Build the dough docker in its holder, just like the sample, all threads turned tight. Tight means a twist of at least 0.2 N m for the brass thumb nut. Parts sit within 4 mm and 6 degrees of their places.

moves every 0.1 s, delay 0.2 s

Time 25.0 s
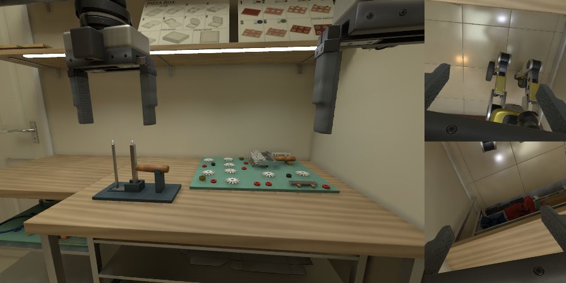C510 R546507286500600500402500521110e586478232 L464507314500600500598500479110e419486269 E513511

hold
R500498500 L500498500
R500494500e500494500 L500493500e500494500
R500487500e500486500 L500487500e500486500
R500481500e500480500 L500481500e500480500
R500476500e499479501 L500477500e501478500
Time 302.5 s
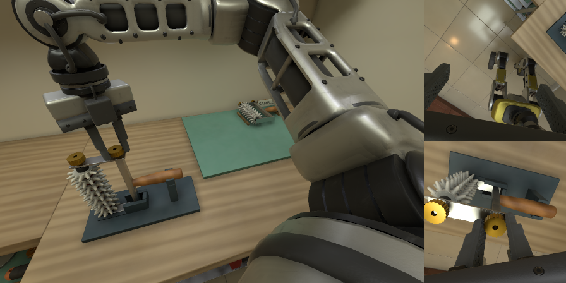C536 R455554310500600499579500561026e524501331 L405494239500600500569500572110e419473176 E454537

R500501500500559500500
R500501500500559500500
R500501500500554500500
R500501500500546500500
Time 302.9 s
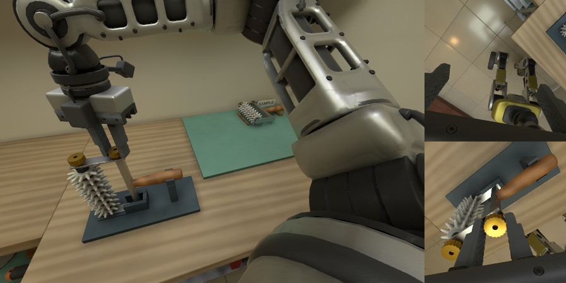C536 R455555310500600500598500480026e525496329 L405494239500600500569500572110e419473176 E454537

R500500500500532499500
R500500500500515499500
hold
hold
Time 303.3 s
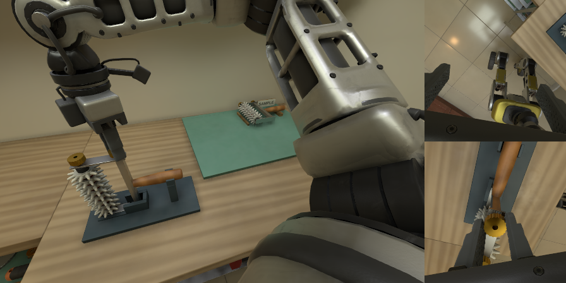C536 R455555310500600500571500430026e525492326 L405494239500600500569500572110e419473176 E454537

R500500500500500500510
R500500500500500500509
hold
hold
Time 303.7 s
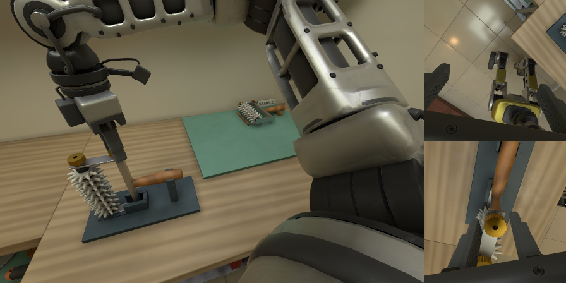C536 R455555310500600500570500429036e525492326 L405494239500600500569500572110e419473176 E454537

R500500500500497500500
R500500500500484500500
R500500500500469500500
R500500500500455500500
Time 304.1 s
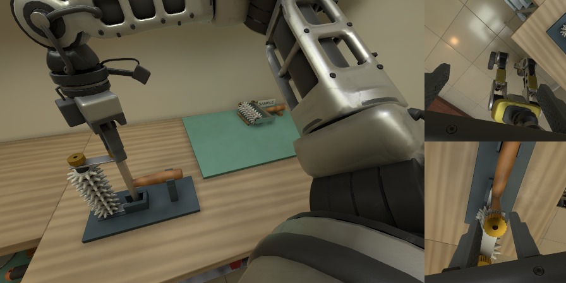C536 R455555310500600500573500432035e525492326 L405494239500600500569500572110e419473176 E454537

R500501500500447500500e499510506
R500501500500443500500
R500500500500442500500
R500500500500441500500
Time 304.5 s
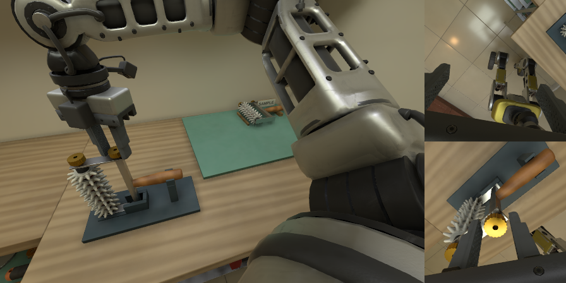C536 R455555310500600500600500493035e525496329 L405494239500600500569500572110e419473176 E454537

R500500500500441500500e499509504
R500500500500442500500
R500500500500442500500
R500500501500441500500
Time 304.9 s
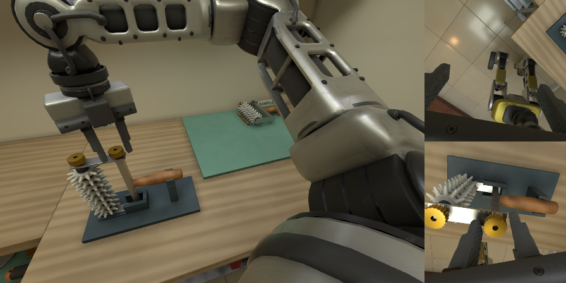C536 R455555310500600500571500571035e524500331 L405494239500600500569500572110e419473176 E454537

R500500500500441500500
R500500500500442500500e499507503
R500500500500442500500
R500500500499442500500
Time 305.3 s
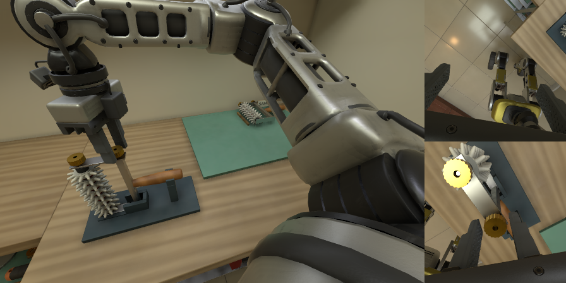C536 R455555310500600500493500600035e523505333 L405494239500600500569500572110e419473176 E454537

R500501500499442500500
R500500500500441500500e498508502
R500500500500441500500
R500500500500442500500
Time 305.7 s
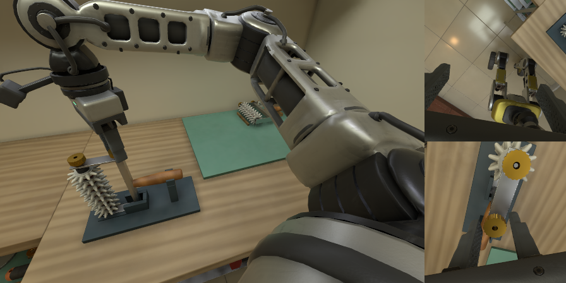C536 R455555310500600500420500560035e523509334 L405494239500600500569500572110e419473176 E454537

R500500500500442500500e498505501
R500500500500441500500
R500500500500441500500
R500501500500442500500
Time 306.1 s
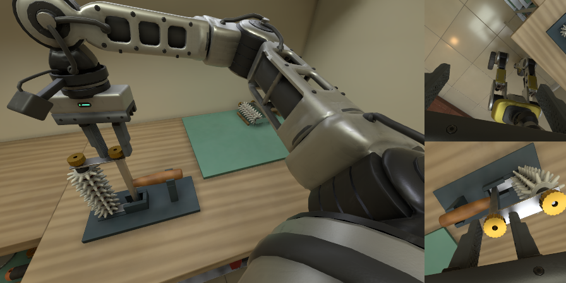C536 R455555310500600500402500479035e522512335 L405494239500600500569500572110e419473176 E454537

R500500500500443500500
R500500500500450500500e500504501
R499500500500460500500
R500500500500477500500
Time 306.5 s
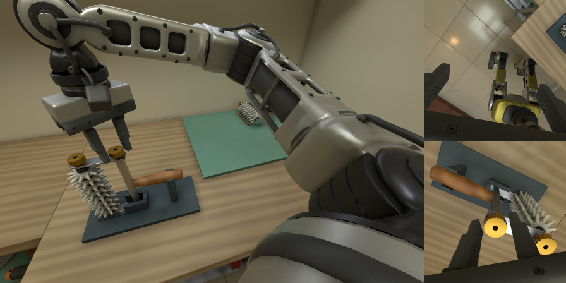C536 R455555310500600500450500413035e521516336 L405494239500600500569500572110e419473176 E454537

R500500500500491500500
hold
hold
R500500500500501500487
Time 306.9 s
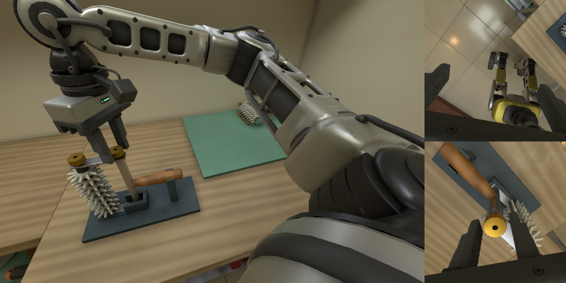C536 R455555310500600500477500403035e521516336 L405494239500600500569500572110e419473176 E454537

hold
hold
hold
R500500500500503500500
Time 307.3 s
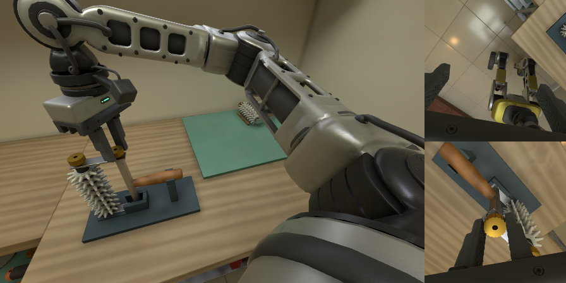C536 R455555310500600500477500403026e521516336 L405494239500600500569500572110e419473176 E454537

R500500500500515500495
R500500500500530500500
R500500500500545500500
R500500500500554500500e503493499
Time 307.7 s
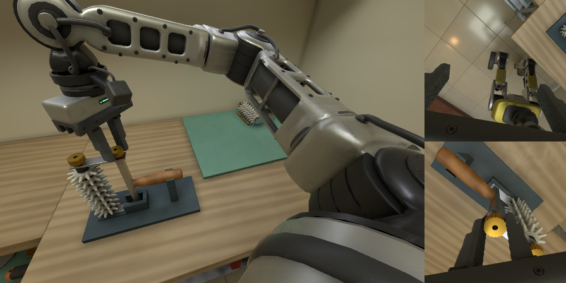C536 R455555310500600500463500407026e521516336 L405494239500600500569500572110e419473176 E454537

R500500500500558500500
R500500500500558500500
R500500500500558500500e502491498
R500500500500559500500
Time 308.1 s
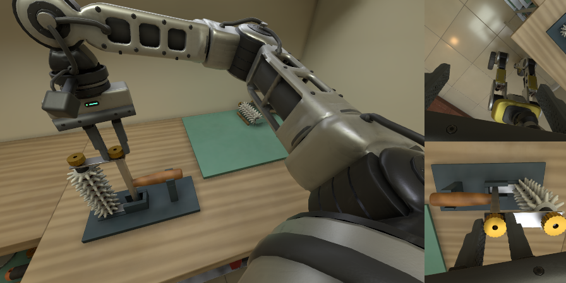C536 R455555310500600500408500461026e521513335 L405494239500600500569500572110e419473176 E454537

R500500500500559500500
R499500499500559500500
R499500499500559500500e502490497
R499500500500558500500
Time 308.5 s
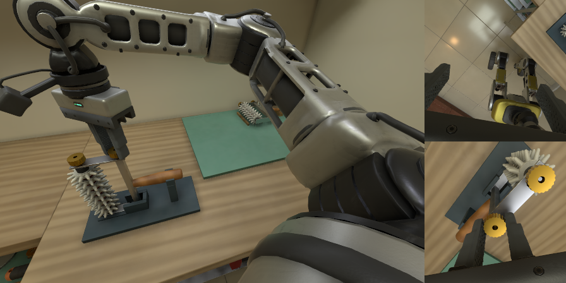C536 R455555310500600500410500544026e522510334 L405494239500600500569500572110e419473176 E454537

R499500500500558500500
R499500500500558500500
R499500500500559500500e503490497
R499500500500559500500
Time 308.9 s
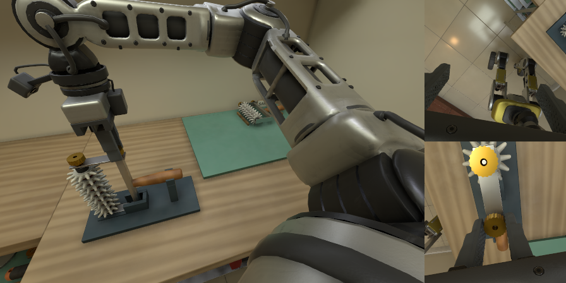C536 R455555310501600500474500597026e523507333 L405494239500600500569500572110e419473176 E454537

R499500500501559500500
R499500499501558500500
R499500499500558500500e502488495
R499500500500558500500
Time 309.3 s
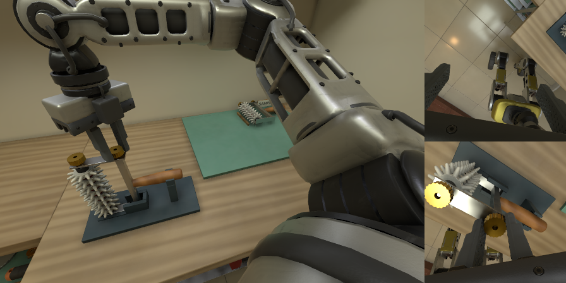C536 R455555310500600500556500583026e524503332 L405494239500600500569500572110e419473176 E454537

R499500500500559500500
R499500500500559500500
R499500500500558500500e501487493
R500500500500557500500
